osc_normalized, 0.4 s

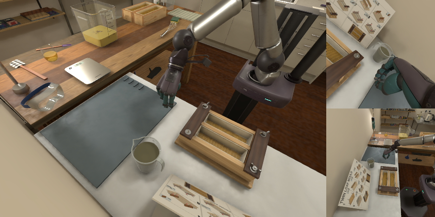R 563 -257 157, -1 0 -100, 98 21 0, 7, tips 15 35 124, 25 56 125, 6 58 125, -10 42 56, -22 42 51. Base. Camera 946 -46 625, -55 -35 -76, -59 81 5

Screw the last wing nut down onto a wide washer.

[0.163, 0.497, -0.032, 0.000, 0.000, 0.000, 1.00, 0.000, 0.000, 0.000, 0.000, 0.000, 0.000, 0.000, 0.000, 0.000, 0.000, 0.000, 0.000, 0.000, 0.000, 0.000, 0.000, 0.000, 0.000]
